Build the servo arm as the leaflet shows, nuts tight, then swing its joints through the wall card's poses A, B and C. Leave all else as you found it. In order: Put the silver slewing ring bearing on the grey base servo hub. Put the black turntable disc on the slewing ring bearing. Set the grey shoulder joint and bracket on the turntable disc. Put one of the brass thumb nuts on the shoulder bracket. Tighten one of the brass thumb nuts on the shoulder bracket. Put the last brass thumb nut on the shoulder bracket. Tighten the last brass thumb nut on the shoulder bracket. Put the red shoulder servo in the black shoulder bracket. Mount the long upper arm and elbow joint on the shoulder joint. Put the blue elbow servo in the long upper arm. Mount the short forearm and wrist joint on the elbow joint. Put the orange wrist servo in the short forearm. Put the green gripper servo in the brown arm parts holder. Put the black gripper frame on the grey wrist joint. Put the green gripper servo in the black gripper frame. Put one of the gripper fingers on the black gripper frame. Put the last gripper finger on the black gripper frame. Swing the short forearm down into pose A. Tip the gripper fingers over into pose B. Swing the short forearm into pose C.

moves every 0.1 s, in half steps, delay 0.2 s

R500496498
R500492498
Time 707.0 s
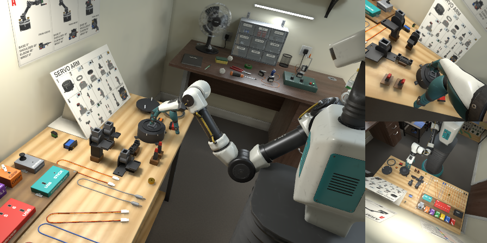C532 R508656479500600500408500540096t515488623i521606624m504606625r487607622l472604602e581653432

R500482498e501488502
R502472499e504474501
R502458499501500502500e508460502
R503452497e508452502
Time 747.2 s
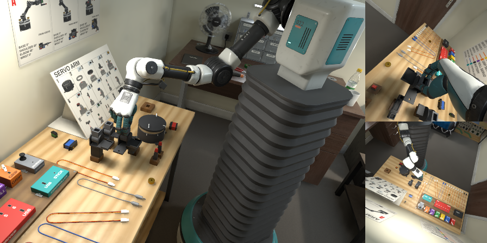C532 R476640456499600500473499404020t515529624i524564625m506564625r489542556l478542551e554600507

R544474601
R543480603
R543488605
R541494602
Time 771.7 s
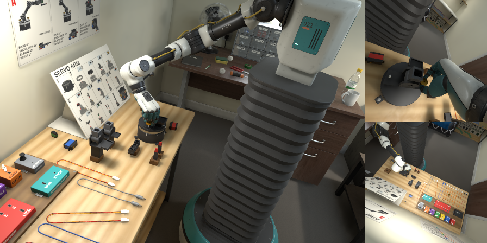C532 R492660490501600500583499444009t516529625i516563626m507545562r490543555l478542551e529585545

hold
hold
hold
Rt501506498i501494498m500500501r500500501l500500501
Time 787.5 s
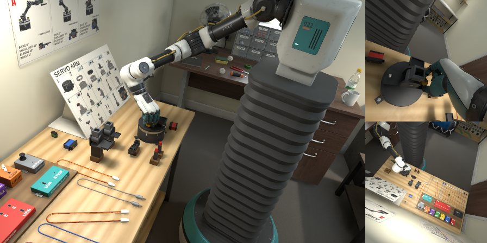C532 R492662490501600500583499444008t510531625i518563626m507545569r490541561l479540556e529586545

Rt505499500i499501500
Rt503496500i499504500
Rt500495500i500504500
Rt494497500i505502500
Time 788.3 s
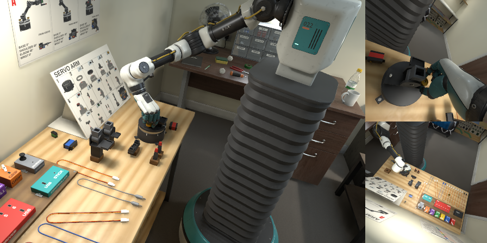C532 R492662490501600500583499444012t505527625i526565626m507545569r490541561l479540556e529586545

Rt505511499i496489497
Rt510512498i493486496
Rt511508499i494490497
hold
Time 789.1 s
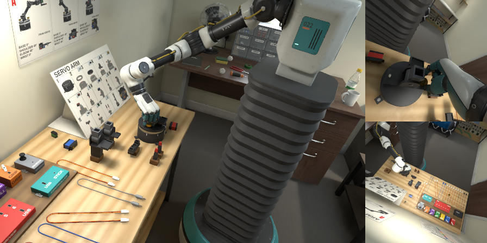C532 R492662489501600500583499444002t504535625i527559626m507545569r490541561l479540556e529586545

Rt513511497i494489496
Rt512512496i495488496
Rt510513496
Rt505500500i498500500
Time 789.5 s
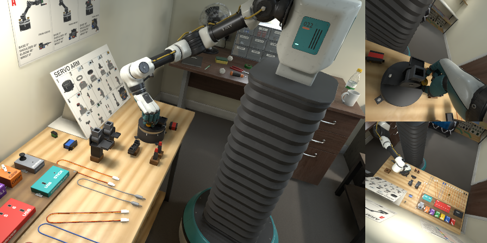C532 R492662490501600500583499444009t511530625i518563626m507545569r490541561l479540556e529586545

Rt503497500i499503500
Rt501495500i499504500
Rt497496499i503503499
Rt490499500i509500500
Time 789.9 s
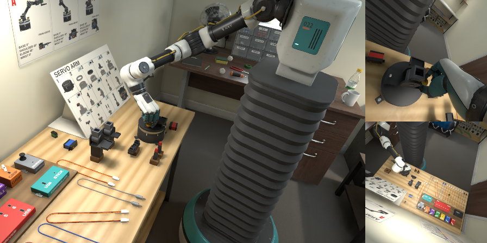C532 R492662490501600500583499444012t517528625i515566626m507545569r490541561l479540556e529586545

Rt486504500i514496500
Rt486508500i513493500
Rt493509500i506492499
Rt502511499i499490498
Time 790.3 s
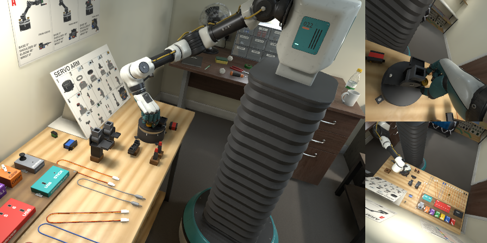C532 R492662490500600500583499444011t503529625i529564626m507545569r490541561l479540556e529586545

Rt509512499i494487497
Rt510512498i493487496
Rt511507499i495491497
Rt511507499i495491497
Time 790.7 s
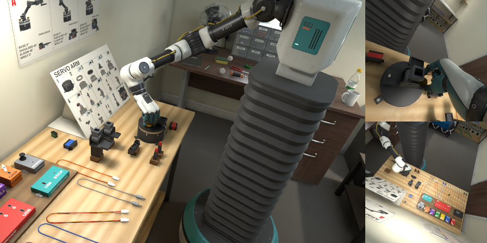C532 R492662489500600500583499444001t502536625i529558626m507545569r490541561l479540556e529586545

Rt512507498i495491496
Rt512508498i493491496
Rt513509497
Rt513510497i494490496
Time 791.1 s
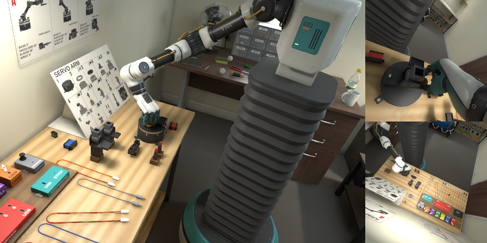C532 R492662489501600500583499444003t504534624i526560626m507545569r490541561l479540556e529586545

Rt512512497i495488496
Rt511513496
hold
Rt504498500i498502500
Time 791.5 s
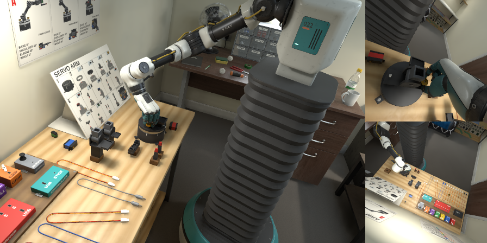C532 R492662490501600500583499444009t512530625i517563626m507545569r490541561l479540556e529586545

Rt503495500i499504500
Rt500495500i501504500
Rt493498499i506501499
Rt487502500i512498500
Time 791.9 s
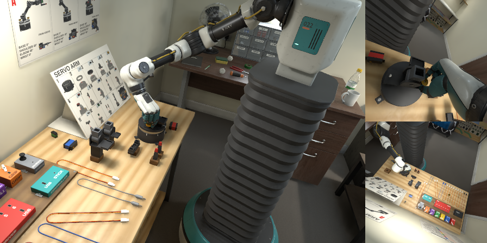C532 R492662490501600500583499444013t517527625i515566626m507545569r490541561l479540556e529586545

Rt485507500i514494500
Rt490508500i510493500
Rt499510500i502491499
Rt506511499i495488497
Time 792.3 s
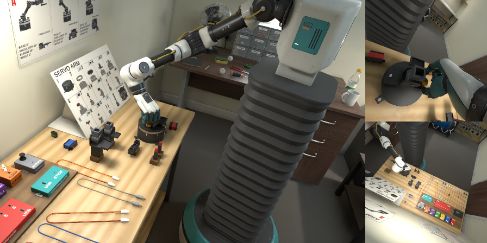C532 R492662490500600499583499444008t501531625i530563626m507545569r490541561l479540556e529586545

Rt510512498i493485496
Rt511508499i494490497
Rt511507499
Rt511507499i494491496
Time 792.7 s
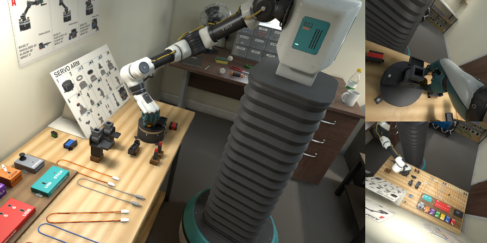C532 R492662489501600500583499444000t502536625i528558626m507545569r490541561l479540556e529586545

Rt512507498i494491496
Rt513508497i494491495
Rt513509497i494490496
Rt513511497i495489496
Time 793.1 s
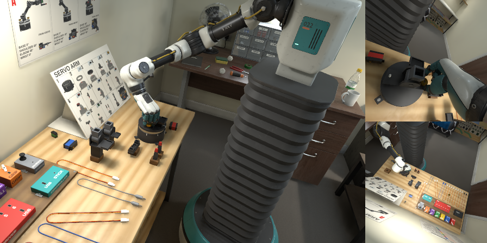C532 R492662490501600500583499444005t506533625i523561626m507545569r490541561l479540556e529586545

Ri496488496
Rt510513496
Rt505499500i497501500
Rt504496500i498504500
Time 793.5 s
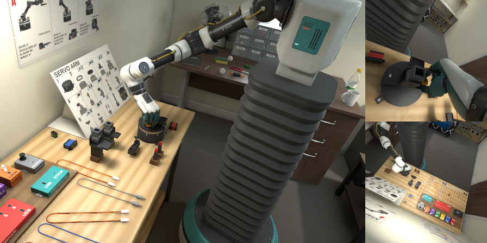C532 R492662490501600500583499444009t513530625i517563626m507545569r490541561l479540556e529586545

Rt502495500
Rt496497500i504502500
Rt489500500i510499500
Rt485505500i514495500
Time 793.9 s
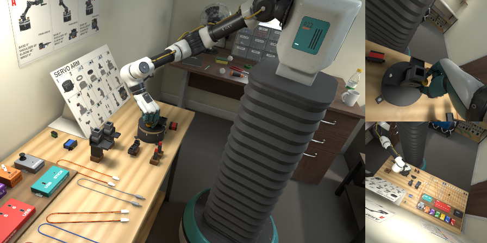C532 R492662490501600500583499444015t517526625i515567626m507545569r490541561l479540556e529586545

Rt486507499i512493499
Rt495509499i505492499
Rt504511499i498490498
Rt510513499i493487497
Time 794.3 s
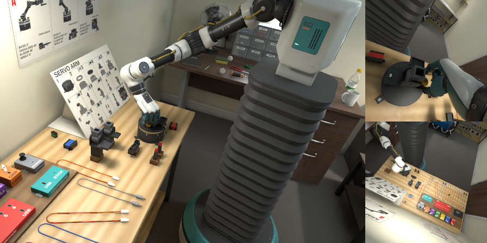C532 R492662489500600499583499444006t500532624i531561626m507545569r490541561l479540556e529586545

Rt511508500
hold
Rt511507499i495491497
Rt512507498i494491496
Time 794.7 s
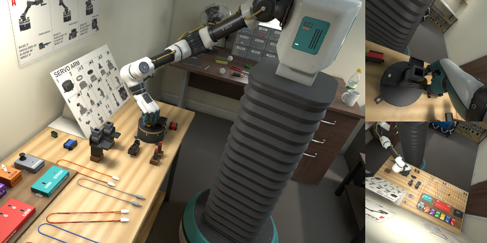C532 R492662489501600500583499444001t503536625i528558626m507545569r490541561l479540556e529586545

Rt513508498i494491496
Rt513509497i494490495
Rt513510497i494489496
Rt513511496i495488496
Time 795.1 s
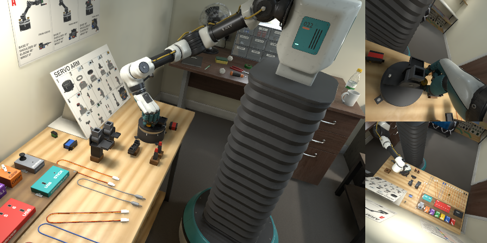C532 R492662490501600500583499444005t506533625i523561626m507545569r490541561l479540556e529586545

hold
Rt506513496i500487496
Rt503507498i500493498
Rt502499499i499501499
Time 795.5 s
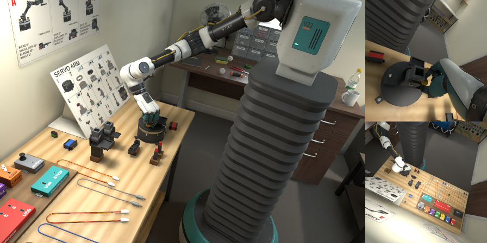C532 R492662490501600500583499444009t515530625i516563626m507545569r490541561l479540556e529586545

Rt503495500i499504500
Rt502496500
hold
Rt499499500
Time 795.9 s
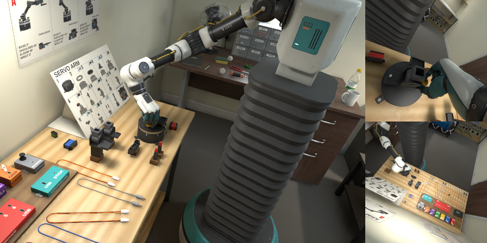C532 R492662490501600500583499444013t517527624i515566626m507545569r490541561l479540556e529586545

Ri501501499
Ri500501500
Rt499500500i500501500m500499504r500500502l500500501
Rl500500503
Rt499502500i500496500m500499504r500499504l500499504
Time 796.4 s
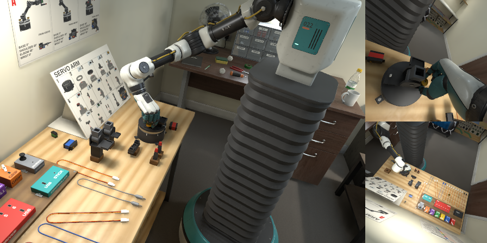C532 R492662490500600500583499444016t516526624i516568626m507545569r490541561l479540556e529586545

Rt500505500i500494500
Rt500505500i500493500
Rt500505500i500497499
Rt500501500i501495499
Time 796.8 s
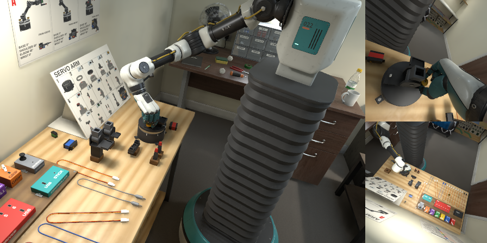C532 R492662490501600500583499444011t515528624i515565626m507543574r490540565l479539560e529586545

Rt500505498i501491497m500500499r500500499l500500499
Rt501510497i502487497m500500497r500500497l501500497
Rt501511497i502486496
Rm500500497r500500497l501501497
Rm500500497r500500497l501500498
